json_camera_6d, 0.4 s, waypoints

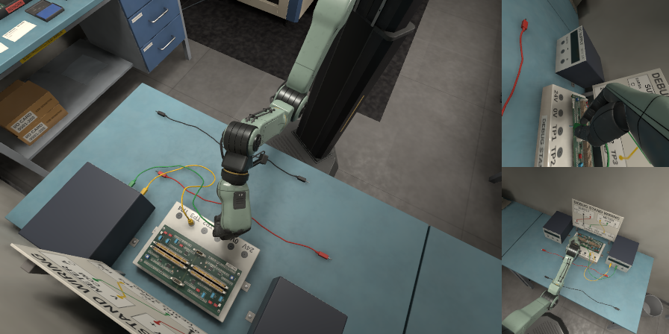R -78 168 679, -50 57 66, 34 82 -46, 0, tips 24 43 149, 22 69 151, 8 54 76, -13 52 67. Base. Camera 816, 4 -44 -90
{"arm": {"position": [-0.078, 0.168, 0.679], "rotation": [0.800, 0.006, 0.600, 0.336, 0.825, -0.455], "gripper": 0.000, "thumb": [0.024, 0.043, 0.149], "index": [0.022, 0.069, 0.151], "middle": [0.008, 0.054, 0.076], "ring": [-0.013, 0.052, 0.067]}, "base": [0.000, 0.000, 0.000]}

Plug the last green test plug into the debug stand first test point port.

{"arm": {"position": [-0.089, 0.187, 0.704], "rotation": [0.677, 0.017, 0.736, 0.401, 0.829, -0.389], "gripper": 0.000, "thumb": [0.024, 0.058, 0.144], "index": [0.024, 0.053, 0.146], "middle": [0.008, 0.054, 0.075], "ring": [-0.013, 0.052, 0.068]}, "base": [0.000, 0.000, -0.001]}
